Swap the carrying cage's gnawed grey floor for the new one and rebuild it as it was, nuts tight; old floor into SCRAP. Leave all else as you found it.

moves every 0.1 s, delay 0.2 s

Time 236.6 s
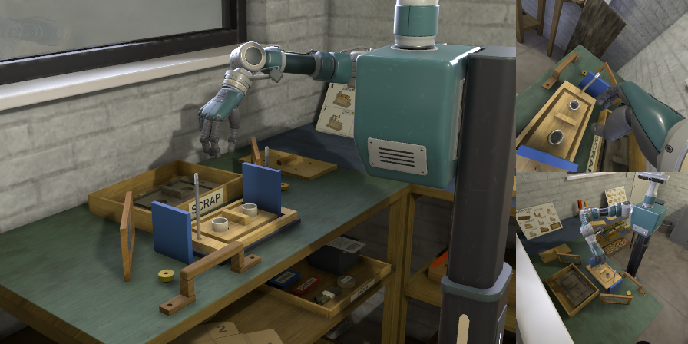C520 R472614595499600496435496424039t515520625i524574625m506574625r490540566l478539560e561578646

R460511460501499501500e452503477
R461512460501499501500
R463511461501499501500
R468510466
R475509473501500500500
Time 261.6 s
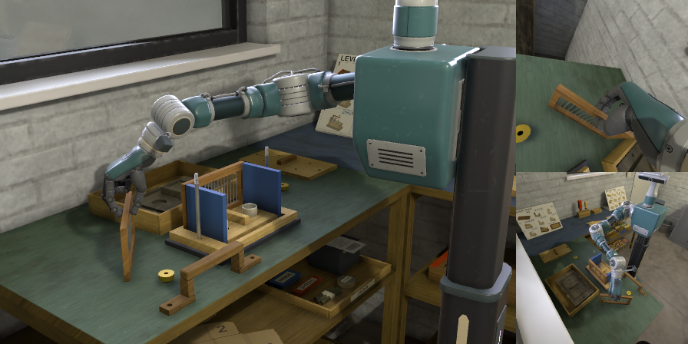C520 R426634562498600500401498487011t515533624i524559626m506559626r490540566l479539560e518585615

R501500499500501500500t501510497i499495498m500496497r500500498l500500499
Rt502520492i498491496m499492495r500500497l501500497
Rt503525490i498488495m499488494r500500497
Rt503523490r500500497l501501497
R500496499t503523490i498487495r500500497l501500497
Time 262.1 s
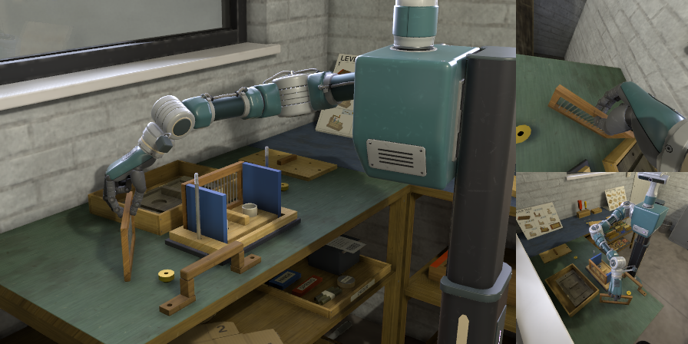C520 R426634562498600500401498488007t515536624i523558625m506558625r490540564l479539557e518586615

R501490499r500500497l500500498
R501481498m499488494r500500497l500500498
R501473499
R500463499t503523491r500501497l500501498
R500454499e496475502
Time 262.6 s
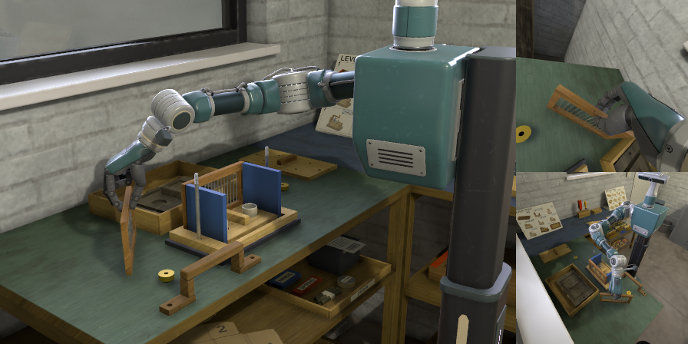C520 R426628562498600500401498488007t515536624i524558625m506558625r490540559l479540554e518583615

R500448498e496472501
R501445498r499501499l500501499e495470499
R502445498e497471499
R504444499e497470499
R511447502500502500500r500501499l500501499e503472504
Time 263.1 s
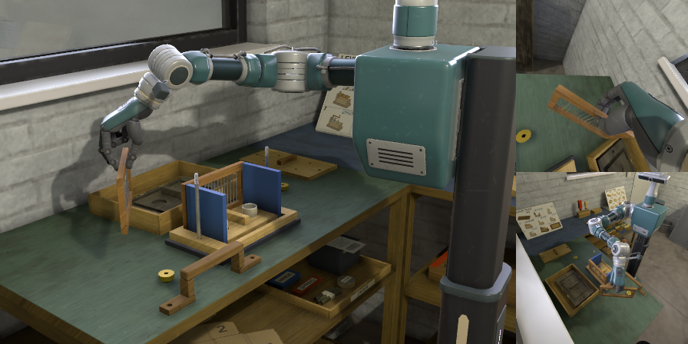C520 R426603562498600500401498488007t515536624i524557625m506558625r490541557l478541552e516569616

R522453505500505500500
R535464509500510500500
R545477512500516500500
R551490513500519500500
R553497513499519500500
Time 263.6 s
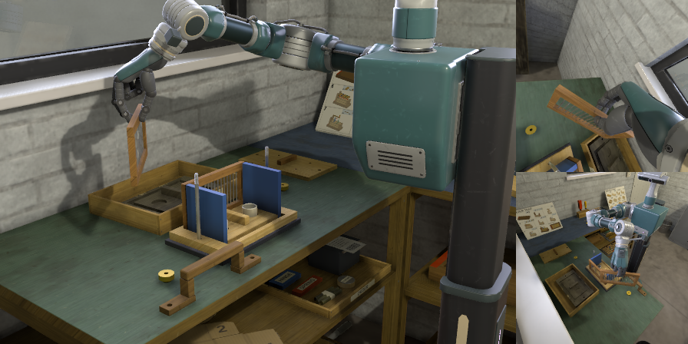C520 R439582566498600500400498501007t515536624i524557625m506558625r490542556l478542551e522557622

R554500514499518499500
R554500514499518499500e524496521
R554500513500518499500e523493518
R553500512500517499500e524493518
R553502513500518499500e528481516
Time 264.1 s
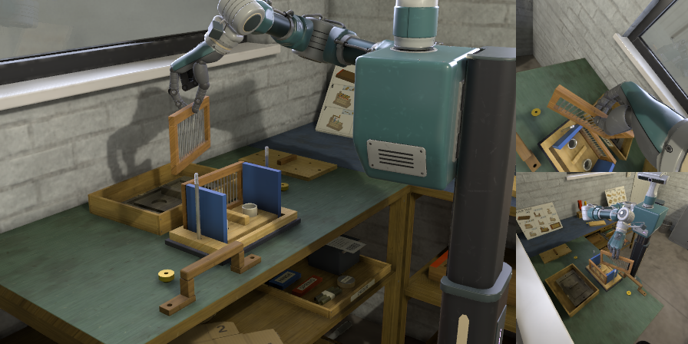C520 R464581573497600499405497530007t515536624i524557625m506558625r490542556l478542551e532556632

R553504513500520499500e532467514
R550512512500519499500e532467511
R543524510499515499500e527484510
R531537507499509499500e520495508
R518547504500504499500e509509507
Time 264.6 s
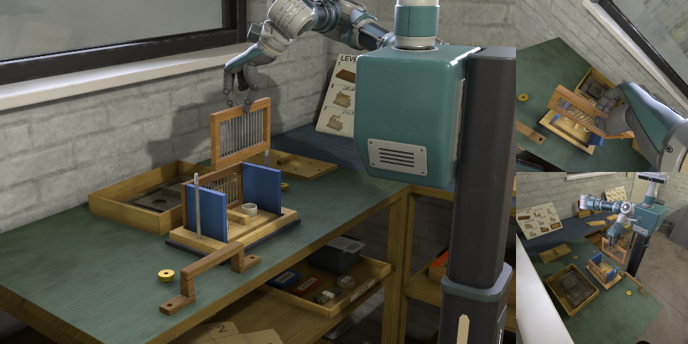C520 R492586580497600500420498560007t515536624i524557625m506558625r490542556l478542551e549544640

R509552501e500521505
R503554499e495531505
R501550499e494531502
R501544498e494528500
R501536498e496522500
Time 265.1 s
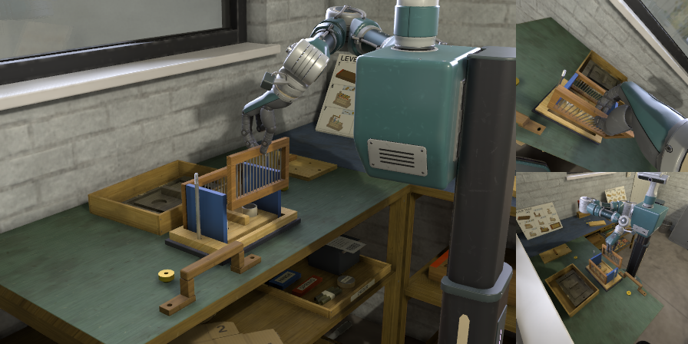C520 R497612582498600499422499563007t515536624i524557625m506558625r490542556l478542551e549554642

R501527498
R500516499
hold
R500500498
R501499498
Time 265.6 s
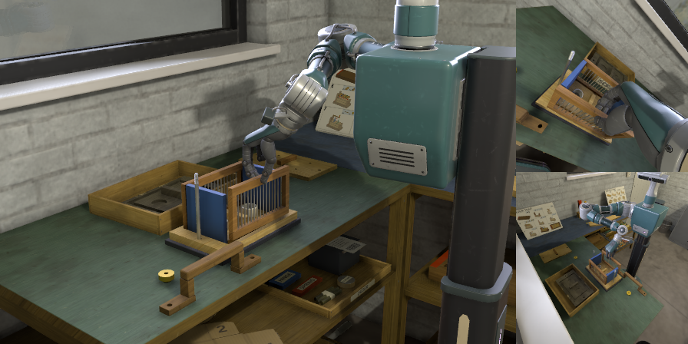C520 R497624582498600499422499563007t515536624i524557625m506558625r490542556l478542551e547562642

hold
R499499499
R497499500501501499500
R495499501502501499500
R495500502502501500500
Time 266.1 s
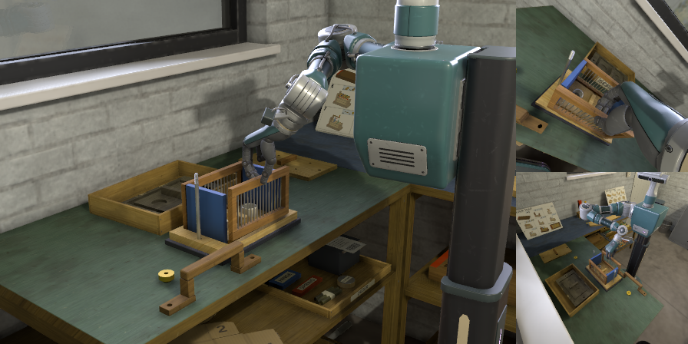C520 R496624582498600500422499563007t515536624i524557625m506558625r490542556l478542551e546562642

R495501502
R497502502
R499502500
R501502498
R501503498
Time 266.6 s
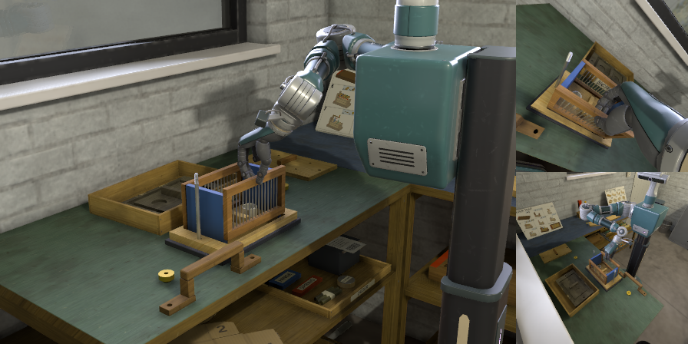C520 R494625583498600501423498564007t515536624i524557625m506557625r490542556l478542551e546562642

R501505498
R500506499
R500505498
R500505498
R501504498
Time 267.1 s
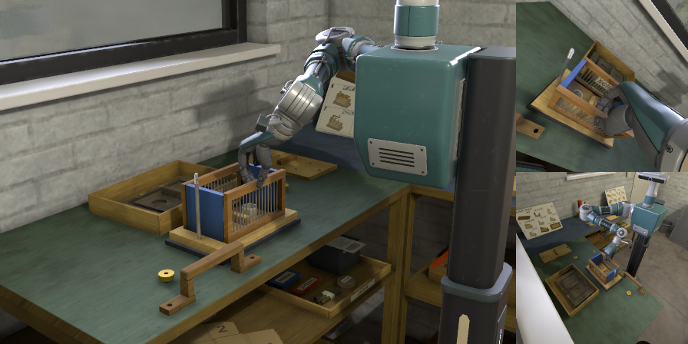C520 R494628583498600501423498564007t515536624i524557625m506557625r490542556l478542551e546564641

R501502499
R501501499
hold
hold
R500499499
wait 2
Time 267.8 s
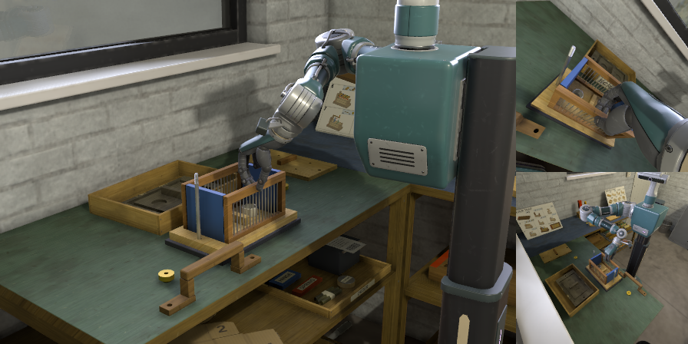C520 R494629583498600501423498564007t515536624i524557625m506557625r490542556l478542551e546565641

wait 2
R501500498t502514495i498493497m500493497r500501500
Rt500501500i500499500m500499500r500501500
Rt500499500i500501500m500501500r500499500
Rt500499500i500502500m500502500r500499500
Rt500499500i500502500m500502500
Rt500498500i500503500m500503500
